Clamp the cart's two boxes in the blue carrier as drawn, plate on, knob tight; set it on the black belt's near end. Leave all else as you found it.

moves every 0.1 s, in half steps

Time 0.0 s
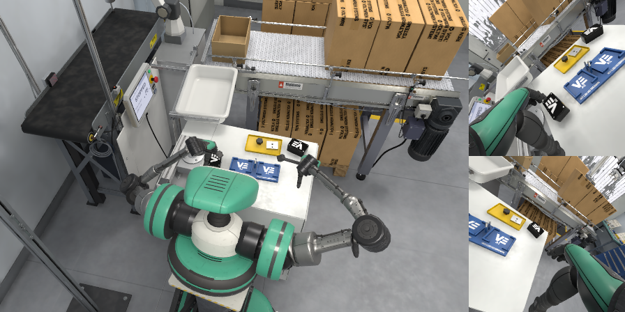C551 R572809473500600500534500594096t515488623i521606624m504606625r487607622l472604602e603748375 L475825507500600501465501406096t515512623i521394624m504394625r488393622l472396602e397825466

hold
B501497499
B503489497
B505478494
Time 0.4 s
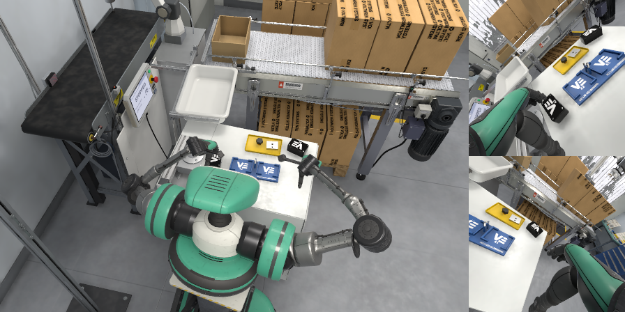C551 R573808473500600500535500594096t515488623i521606624m504606625r487607622l472604602e605748375 L476825507501600501465501406096t515512623i521394624m504394625r488393622l472396602e400825466

B508466491
B510456489
R509502498 B512448487
B513442484
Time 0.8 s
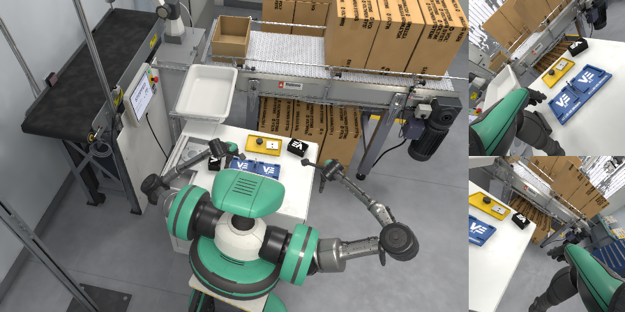C551 R598809467500600500538500592096t515488623i521606624m504606625r487607622l472604602e622748368 L502825504500600500461501408096t515512623i521394624m504394625r488393622l472396602e420825466

B514437483
B515434483
B516432482
B515434482
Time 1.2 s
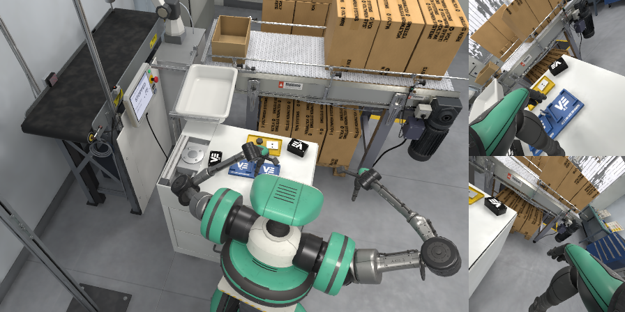C551 R630809457500600500543500590096t515488623i521606624m504606625r487607622l472604602e649748358 L537825499500600500457501410096t515512623i521394624m504394625r488393622l472396602e451825466

B514438483
B513443485
B511450487
B509460490
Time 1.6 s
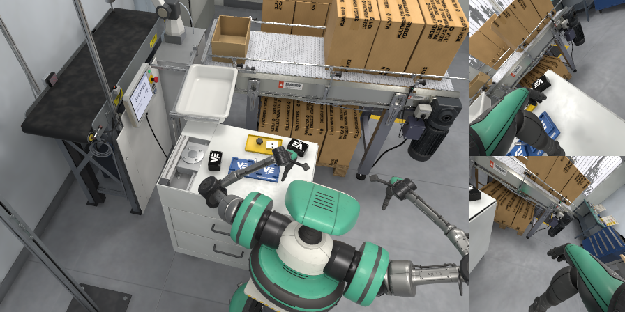C551 R656809447499600500547501589096t515488623i521606624m504606625r487607622l472604602e672748347 L565825493500600501453500412096t515512623i521394624m504394625r488393622l472396602e479825463

B507470492
B505481495
hold
hold
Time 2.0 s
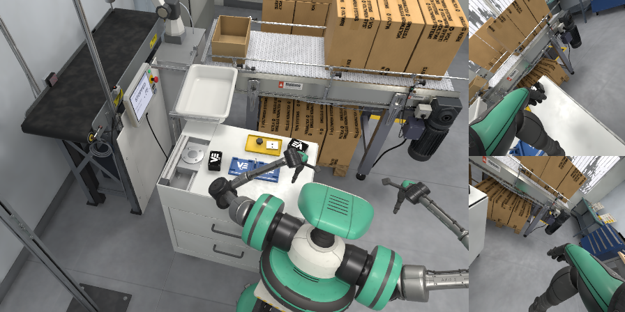C551 R664809444499600500548501588096t515488623i521606624m504606625r487607622l472604602e680748343 L573825491500600501452500412096t515512623i521394624m504394625r488393622l472396602e490825462

hold
hold
hold
hold
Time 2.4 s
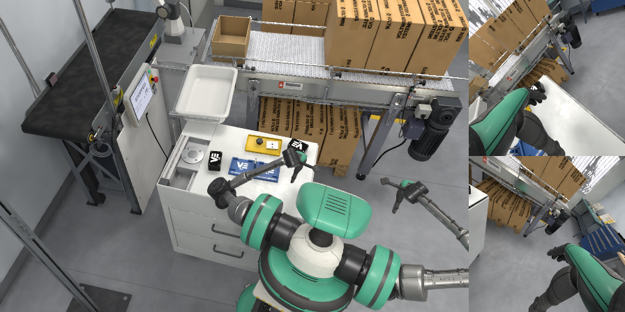C551 R663809444500600500548500588096t515488623i521606624m504606625r487607622l472604602e680748343 L572825491500600501452501412096t515512623i521394624m504394625r488393622l472396602e489825462

hold
hold
L504500530t500497501i500503501m500503500r500503500l500502501
L511502562500502500500t500492501i500508501m500509500r500509500l500506503
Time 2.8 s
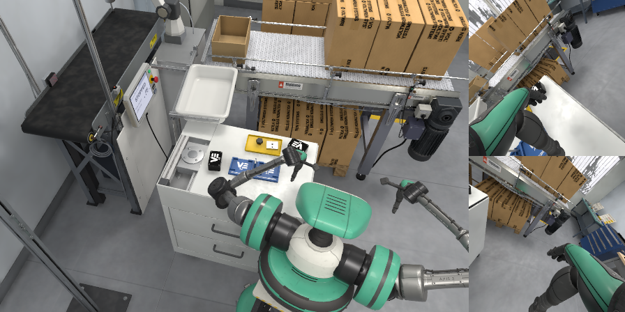C551 R663809444500600500548500588096t515488623i521606624m504606625r487607622l472604602e680748343 L572825495500600500452500412096t515511624i521396625m504396625r488395622l472397603e490824463

L515504589t500496501i500504501m500501500r500506500l500504502
L516504604500504500500t500483503i500508502m500505500r500506500l500505503
L516504612t500496500i500503500m500504500l500499500
L515502614m500505500r500503500l501500500
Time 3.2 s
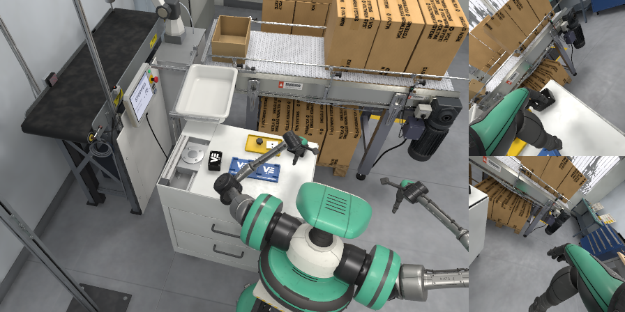C551 R663809444500600500548500588096t515488623i521606624m504606625r487607622l472604602e680748343 L576827517500600499450499414080t515499626i521405626m504402625r488403622l472401605e496823467

L518502613502502498500i500500499m500503500r500502500l500502501
L518504613502504498500t500494500i500502500m500503500
L517508608t500479501i500510501m500507500
L515514600502502498500t500502500i500500499m500501500
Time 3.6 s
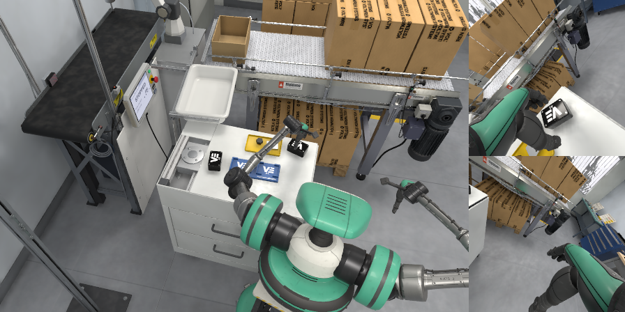C551 R663809444500600500548500588096t515488623i521606624m504606625r487607622l472604602e680748343 L579828540500600499448499415065t515489626i521410626m504408625r488404622l472403606e506819473

L512528576i500497499m500498500
L507538553
L504542528
L500538510
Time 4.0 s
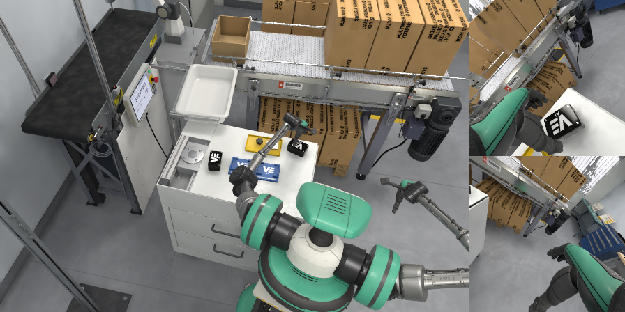C551 R663809444500600500548500588096t515488623i521606624m504606625r487607622l472604602e680748343 L581836549500600499448500415082t515502625i521405625m504405625r488404622l472403606e512819474

L500526502502502500500
L500510500
hold
L500502500
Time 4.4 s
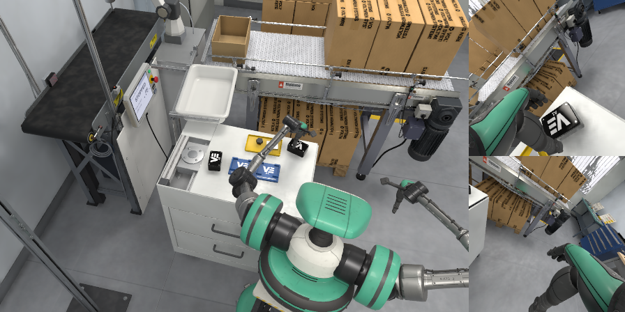C551 R663809444500600500548500588096t515488623i521606624m504606625r487607622l472604602e680748343 L581838550500600500447500415082t515502625i521405625m504405625r488404622l472403606e512820473

hold
hold
hold
L504514499i500501500r500502500l500502501
L507532497t500495501i500504501m500502500
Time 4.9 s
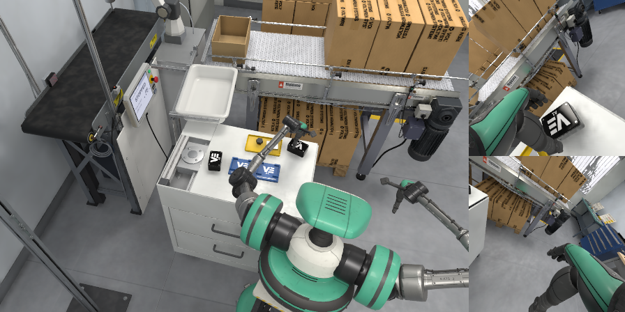C551 R663809444500600500548500588096t515488623i521606624m504606625r487607622l472604602e680748343 L581839550500600500447500415082t515502625i521405625m504405625r488405622l472404607e512821473

L505544497t500499500i500502500
L502544498t500497500i500503500m500501500r500504500l501503501
L500540500t500486500i500508500m500504500r500505500l501504502
L500532500t500499499i500503500m500505500
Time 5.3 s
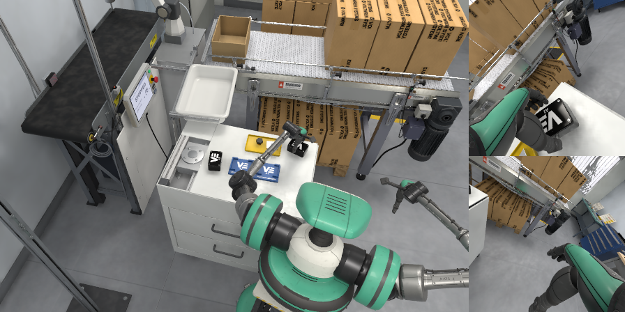C551 R663809444500600500548500588096t515488623i521606624m504606625r487607622l472604602e680748343 L582847549500600500447500415076t515499625i521409625m504406625r488408622l472407608e511824471

L500520498t500497499i500507500m500510500r500508500l500507501
Lt500495499m500512500r500505500l500505500
Lt500496500m500505500r500505500l499502500
Lt500495500i500505500m500504500r500505500l499498499
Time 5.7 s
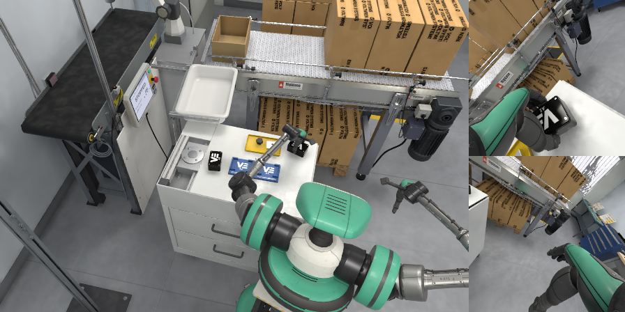C551 R663809444500600500548500588096t515488623i521606624m504606625r487607622l472604602e680748343 L582851549500600500447500415058t516491624i521417626m504418625r488416622l474417611e511825471

Lt500490500i500505500r500507500l499501498
Lt501476497i500511499m500507499l499493498
Lt502464492i500517497m500510498r500504499l499495499
Lt501468494i500516498m500509498r500504499l500498500
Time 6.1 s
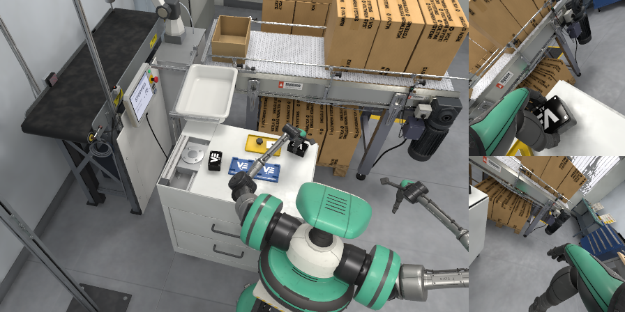C551 R663809444500600500548500588096t515488623i521606624m504606625r487607622l472604602e680748343 L582851549500600500447500415054t516488624i521419625m504419625r488419622l472412609e511825471

Lt500471494m500510498l500501500
Lt500476496i500514498m500509498r500504500l500499500
Lt499480497i500511499m500507499r500503500l500499500
Lt499484498i500509499m500506499
Lt499486498i500508499r500502500l500499500
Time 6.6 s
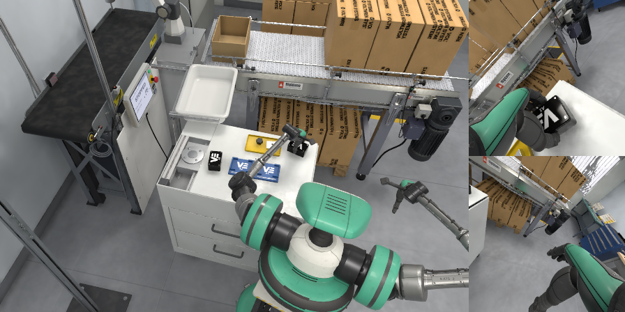C551 R663809444500600500548500588096t515488623i521606624m504606625r487607622l472604602e680748343 L582851549500600500447500415055t516489624i521419625m504419625r487419622l472412610e511825471

L500498500t499487499i500507499l500498499
Lt499488499m500505499
Lt499486499
Lt499484498i500508499m501505499
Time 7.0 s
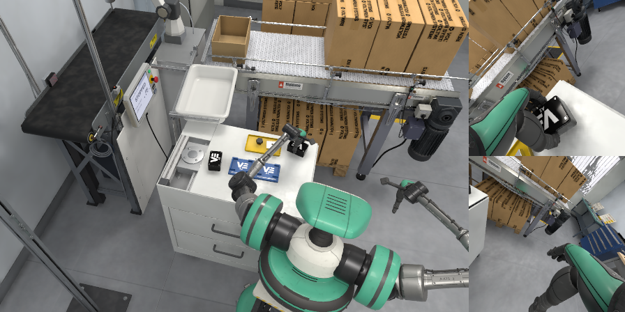C551 R663809444500600500548500588096t515488623i521606624m504606625r487607622l472604602e680748343 L582851549500600500447500415055t515490624i521419625m504419625r487419622l473414610e511825471

Lt499482498
L500482500t500482498m500506499
L500452500
L498420500
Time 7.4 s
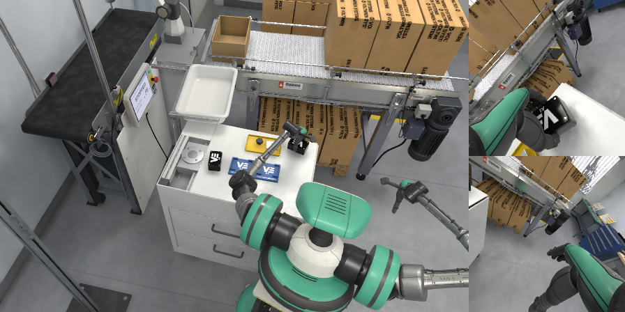C551 R663809444500600500548500588096t515488623i521606624m504606625r487607622l472604602e680748343 L582847550500600500447500415055t515489624i521419625m504419625r487419622l473414610e512823472

L498400498500504500500
L492408492500516500500
L483438484500536500500
L474472478498550500500
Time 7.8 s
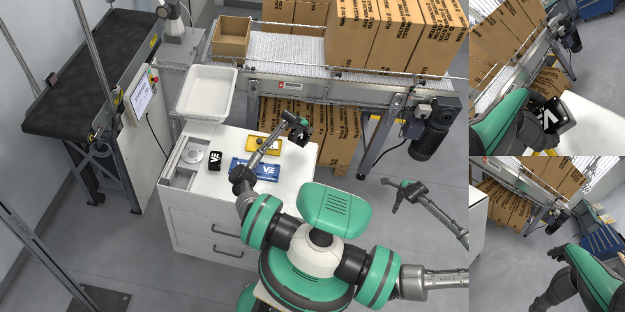C551 R663809444500600500548500588096t515488623i521606624m504606625r487607622l472604602e680748343 L579829547500600500433500426055t515489624i521419625m504419625r487419622l473414610e511817475

L470488477498558500500
L469496475500560500500
L469496475500562500500
L469498473498562500500
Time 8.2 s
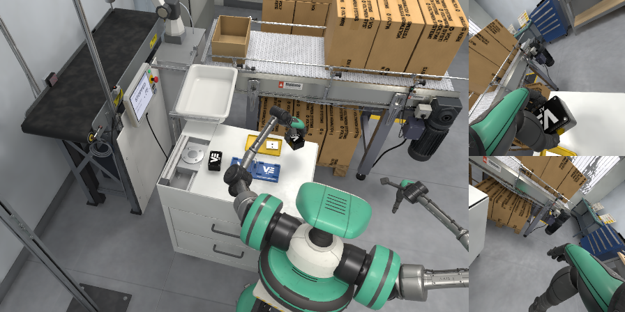C551 R663809444500600500548500588096t515488623i521606624m504606625r487607622l472604602e680748343 L573828542500600501408500461055t515489624i521419625m504419625r487419622l473414610e506816474

L469496475498562500500
L469498473498560500500
L471498473498560500500
L471498475498562500500
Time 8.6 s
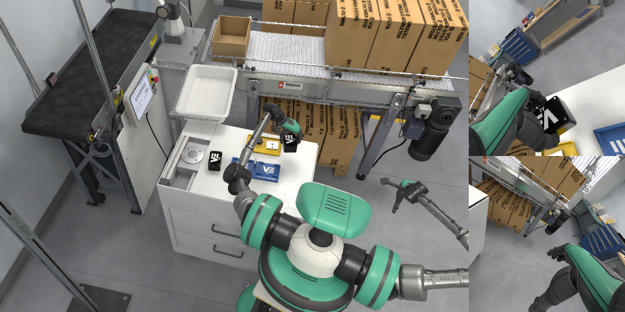C551 R663809444500600500548500588096t515488623i521606624m504606625r487607622l472604602e680748343 L567828536500600500400500504055t515489624i521419625m504419625r487419622l473414610e505814475

L471496475500562500500
L471496473500562500500e506476510
L469498473498562500500e497468512
L469498473498560502500e491458512
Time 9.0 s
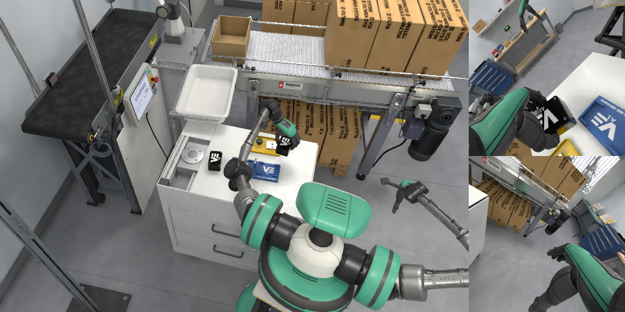C551 R663809444500600500548500588096t515488623i521606624m504606625r487607622l472604602e680748343 L561827531501600500412500547055t515489624i521419625m504419625r487419622l473413610e506809477

L469498475498560502500e490456510
L469494475500560500500e492456508
L469496475500560500500e490454508
L469496473500562502500e484438507
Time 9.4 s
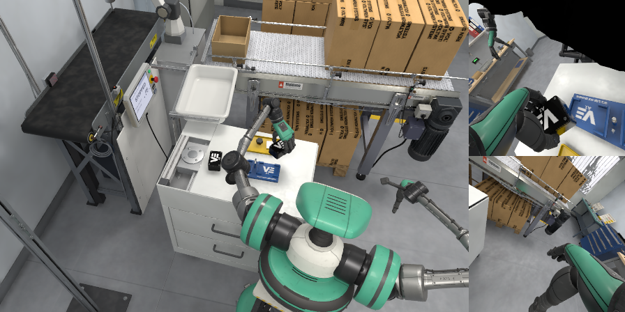C551 R663809444500600500548500588096t515488623i521606624m504606625r487607622l472604602e680748343 L555826525500600501440500580055t515489624i521419625m504419625r487419622l473413610e504800478

L469498473498562502500t501483498i499508500e483426504
L469496475498560500500e484420500
L469496475500558500500e486422497
L469496475500558502500e493428494
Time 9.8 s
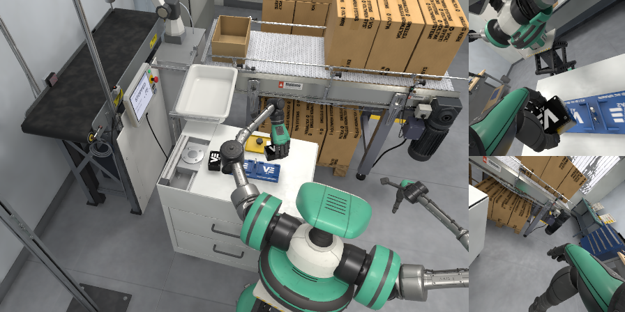C551 R663809444500600500548500588096t515488623i521606624m504606625r487607622l472604602e680748343 L548826520500600501481499598055t516489624i520419626m504419625r487419622l473413610e500785479

L471496475498556502500e498432491
L474500480498548502500e500446492
L479504483500540500500e495466493
L485514486500528500500e495488497
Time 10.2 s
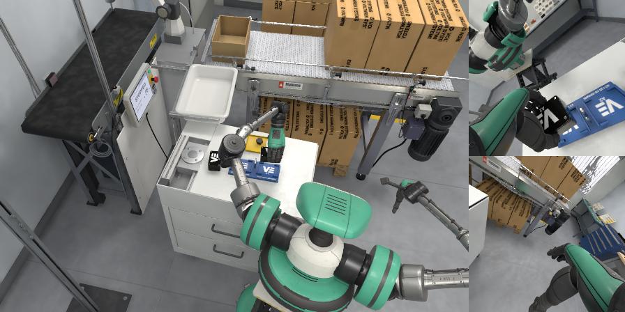C551 R663809444500600500548500588096t515488623i521606624m504606625r487607622l472604602e680748343 L544826516500600500511500599055t516489624i520419626m504419625r487419622l473413610e499774477

L492522492500516502500e498502500
L497520497e500504500
L500510500500502500500
Lt499484498r501503500
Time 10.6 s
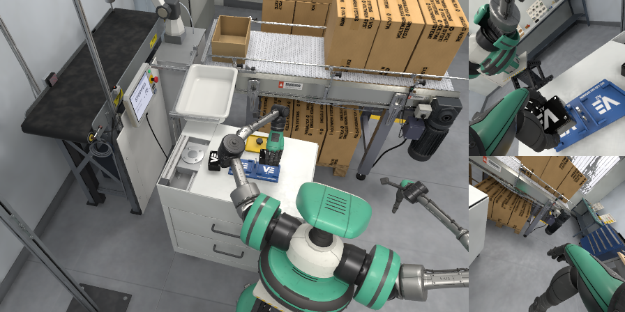C551 R663809444500600500548500588096t515488623i521606624m504606625r487607622l472604602e680748343 L543830515500600500519500598055t516489624i520419626m504419625r487419622l473413610e499774477

hold
L500500500
L500500500
hold
hold
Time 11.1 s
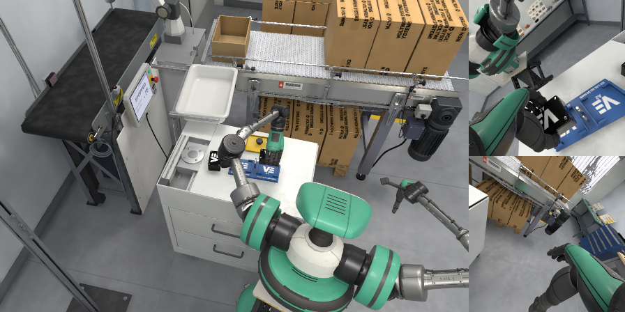C551 R663809444500600500548500588096t515488623i521606624m504606625r487607622l472604602e680748343 L543830515500600500519500598055t515489624i520419626m504419625r488419622l473412610e499774477

L499514494500504500500
L501532488500508500500
L500548490500508500500
L501552496
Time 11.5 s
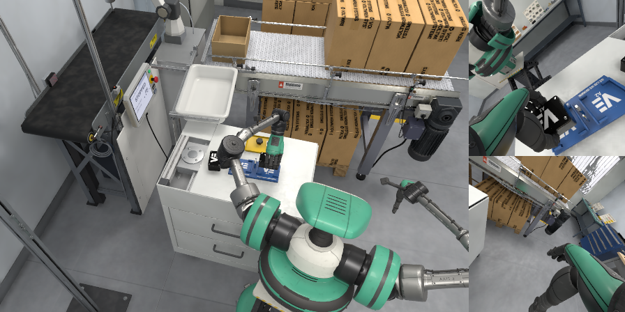C551 R663809444500600500548500588096t515488623i521606624m504606625r487607622l472604602e680748343 L543835514500600500522500598055t515489624i520419626m504419625r488419622l473412610e498776477

L500546500
L500532500
L500520500
L498516498
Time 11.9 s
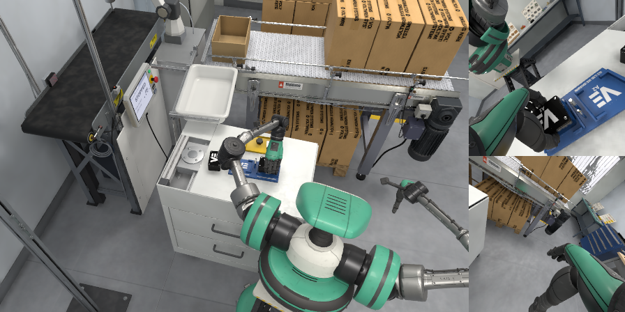C551 R663809444500600500548500588096t515488623i521606624m504606625r487607622l472604602e680748343 L543844514500600500523500597055t515489624i520419626m504419625r488419622l473412610e499779478

L498516500e502500500
L500516500e504500501
L500518500e504500501
L500520500e502504500
